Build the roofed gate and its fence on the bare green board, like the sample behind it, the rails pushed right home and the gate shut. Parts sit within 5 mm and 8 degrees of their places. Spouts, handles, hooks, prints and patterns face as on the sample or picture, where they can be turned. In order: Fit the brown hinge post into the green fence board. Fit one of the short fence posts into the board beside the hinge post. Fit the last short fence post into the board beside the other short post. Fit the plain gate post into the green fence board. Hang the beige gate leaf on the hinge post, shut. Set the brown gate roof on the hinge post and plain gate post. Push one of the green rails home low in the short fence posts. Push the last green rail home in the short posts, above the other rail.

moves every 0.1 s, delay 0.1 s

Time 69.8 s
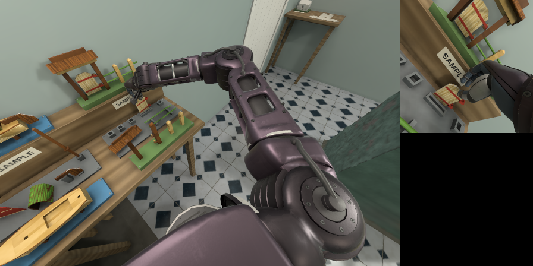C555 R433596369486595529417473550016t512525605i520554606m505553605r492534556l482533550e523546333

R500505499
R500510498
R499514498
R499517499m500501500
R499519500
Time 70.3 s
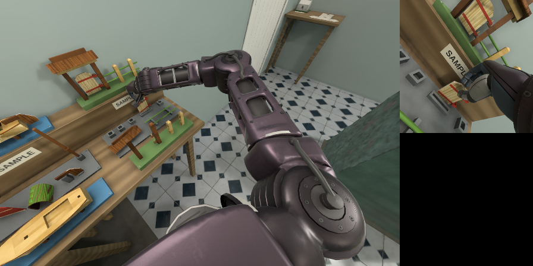C554 R433601369486595529418473549016t512525605i520554606m505553605r492534556l482533550e522550333

R498515500
R499510500m500503500
hold
Rm500504501
hold
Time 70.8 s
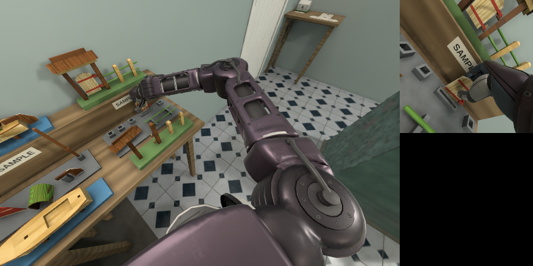C554 R433606369486595529418472549016t513525605i520554606m505552605r492534556l482533550e522553333

Rt500506500i500494500m500497501
Rm500496500
Rt500506500i500493500m500495500
Rt500506500i500493500m500495500
Rt500505500i500494499m500495500
Rt500500499i499497499m500494500
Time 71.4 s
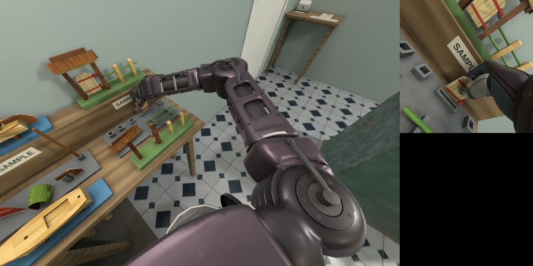C555 R433606369486595529417473549002t512531605i521545606m505546606r492534556l482533550e522552333

Rt501506497i499496498m500498498
Rt501512495i499495498m500498497r500500498l500501498
Rt502516495i499494498m500497497l501500498
Ri498494498r500500497l501500498
Rt502513496m499494498l500500498
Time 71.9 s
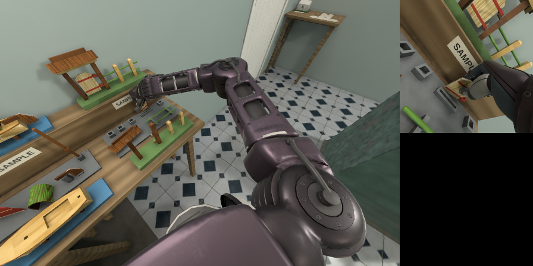C555 R433606369486595529417473550000t512533604i521545606m506546605r492534553l483533548e522552333

Ri498493497m499494497r500500498l500500498
Rr499500498l500500498
hold
Rr500500498l500501498
R500498498
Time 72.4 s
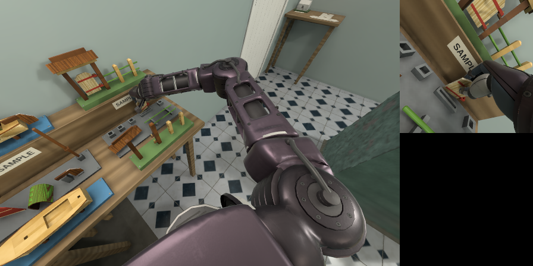C555 R433606369486595529417473550000t512532605i521544606m506546605r492533550l482533545e522552333

R500495498r500501498l500501498
R500488496
R501478492500502500500
R503472482499503499500r500501499l500501499e505479500
R506473470498505498500
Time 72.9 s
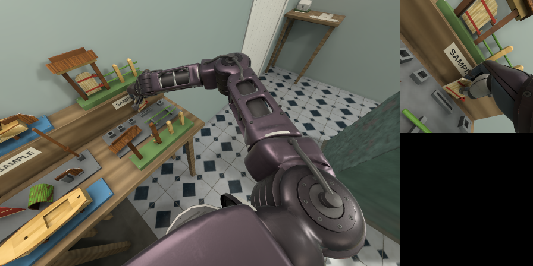C555 R433598365487595528418474552000t512532605i521544606m506546605r492534548l482534543e523547333

R508480460497506498500
R509489452497507498500
R510496447496507497500t503513495r500501499e499491499
R511499445496507497500e493490498
R511499445496506497500e487486496
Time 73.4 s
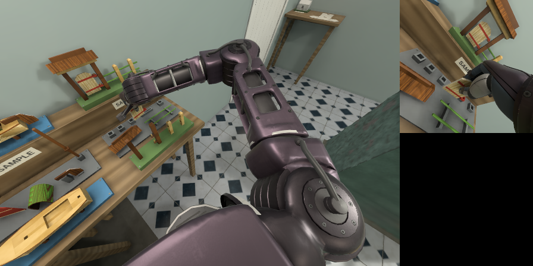C555 R439593342494597524424480562000t513532604i521545606m506546605r492536547l482535543e524541332

R511500445496506497500e482476493
R511501449497506498500e479469490
R512502457497505498500e480468488
R512503467498504498500e484473489
R511504478e489480491
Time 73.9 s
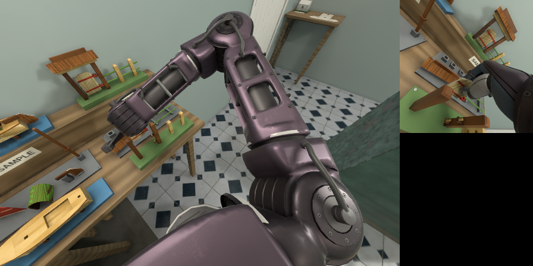C554 R445593318499598520430485570000t513532604i521545606m506546605r492536547l482535543e515528328

R508504487e493486493
R505502493e497488495
R502501497e498490496
R501501498e498492496
Re498494497
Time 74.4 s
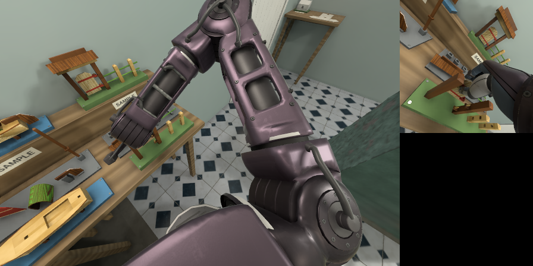C554 R448595315499598519430486570000t513532604i521545606m506546605r492536547l482535543e513522325

hold
hold
hold
R501499498e500496498
R503500497499500500500e500492496
R505500495499500499500e499491495
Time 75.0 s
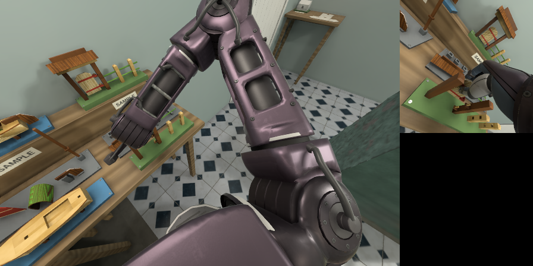C554 R448595314499598519430486570000t513532604i521545606m506546605r492536547l482535543e512519324

R507501493499501499500e499492496
R507501494e499495497
R505501496
R503502497
hold
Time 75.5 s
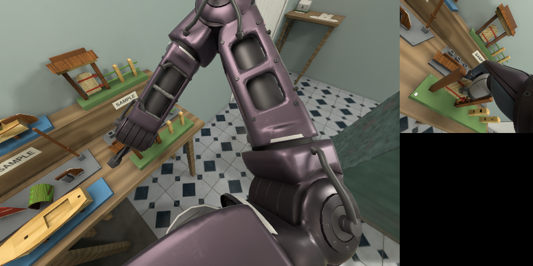C554 R451595312500598518431487571000t513532604i521545606m506546605r492536547l482535543e512517323

R500501499
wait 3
R499500499
R499501499
R500502499
R500503499
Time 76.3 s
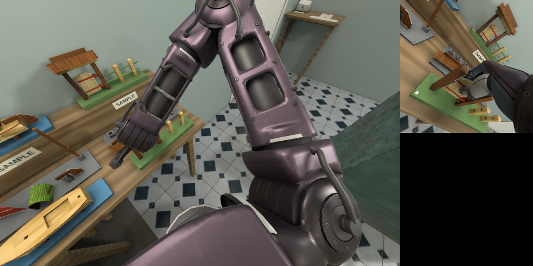C554 R452596312500598518431487571000t513532604i521545606m506546605r492536547l482535543e512518323

R500504499501500499500
R499504499e493497496
R499504499501500499500e493494495
R499504498502500499500e491494494
R499503498e492496495
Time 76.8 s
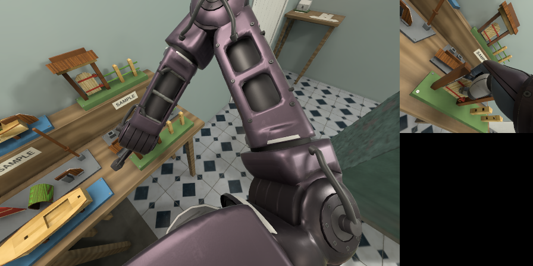C554 R452598312502598519431487571000t513532604i521545606m506546605r492536547l482535543e509517321

hold
hold
R500500499
hold
R500501499
R500503499
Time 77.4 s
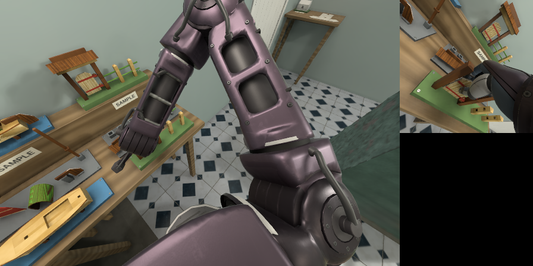C554 R452599312502598520431487571000t513532604i521545606m506546605r492536547l482535543e508517321

R499504499
R499503499
Rt502507498i499497499m500497498
Rt499500500i500499500m500499500
R500499499t500498500i500502500m500502500
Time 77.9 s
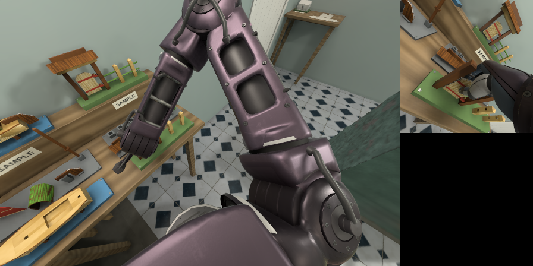C554 R451600312502598520431487571001t513532605i521545606m506546605r492536547l482535543e507518321

Rt500496500i500504500m500504500
R500496499t500493500i501511500m500508500r500500501l500500501
R500493499t500495500i499508500m500506500r500497503l501498502
R499485499r500498505l500498504
R498476500500499500500i499500500r500499503l500499503
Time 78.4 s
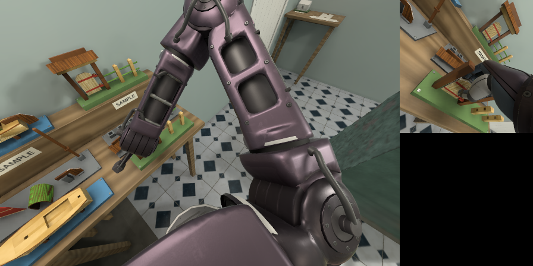C554 R452598312502598520431487571016t512525605i521554606m506554605r492534549l482534544e509515321

R492472503498497500500r500500502l500500502
R482474509496495500500r500500502l501500504e512484494
R470483515494494500500
R459493521493493500500r500500502l500499502
R457505523493492500500r500500502l500500501
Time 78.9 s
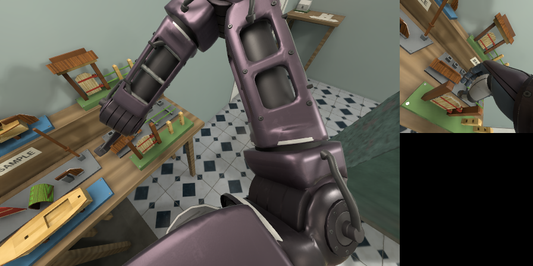C554 R442587317501599514426492566016t513525605i520554606m506554605r492534553l482533549e512511319

R460517521493491501500
R468528517494492501500e485537513
R476535512494493500500e488543514
R485534507496495500500e492540512
R492524503498497500500e496529508
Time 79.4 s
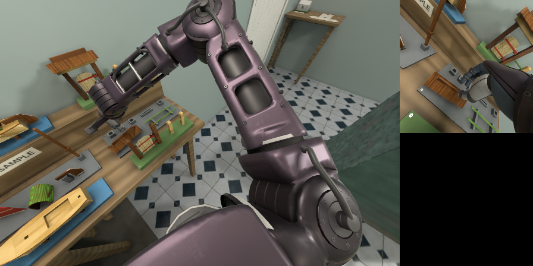C555 R425599326500600501417499556016t513525605i520554606m506554605r492534555l482533550e505528325

R497513500
R499506499
hold
hold
hold
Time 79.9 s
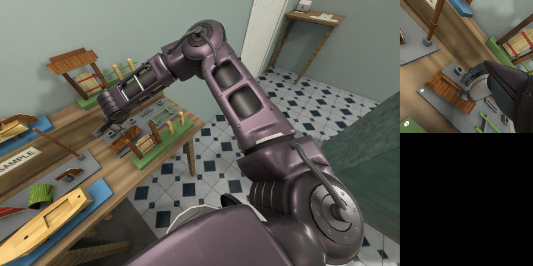C554 R424604327500600500416500555016t513525605i520554606m506554605r492534555l482533550e505533326

R500502498
R500504498
R500508499
R500509499
R500508499
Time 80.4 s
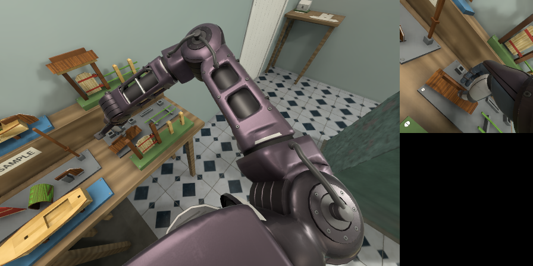C554 R424607327500600500416500555016t513525605i520554606m506554605r492534555l482533550e504535326

R500505498
R500503498
hold
hold
Rt500506500i500493500m499495500
hold
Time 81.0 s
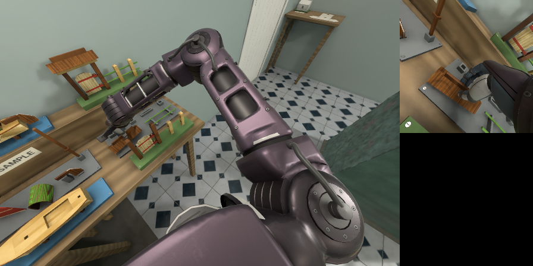C554 R424609327500600500416500555016t513525605i520553606m506554605r492534555l482533550e504536326

Rt500506500i500492499m500495500
Rt500505500i499493499m500495500
R500499499t500505500m500495500
Rt500500499i499499500m500495500
Rt500504499i499497499m500499500
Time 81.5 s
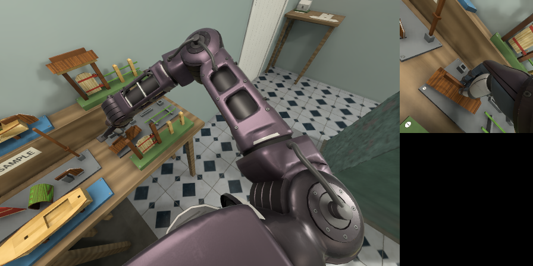C554 R424609327500600501416500555002t512531605i520545606m505546606r492534555l482533550e504536326

Rt501511496i499494498m500497498l500500499
Rt502519494i498492497m500495497r500500498l500500498
Rt503521492i498490496m499492496
Rm499492495r500500497l501500498
Rl501500498
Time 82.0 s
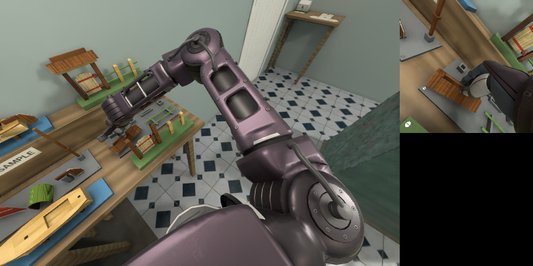C554 R424609327500600500416500555000t512533605i521544606m505546606r492534553l482533548e504536326

Rr500500498
Ri496490496r500500498l500500498
hold
R500499499t503519492r500500498l500500498
R500496499
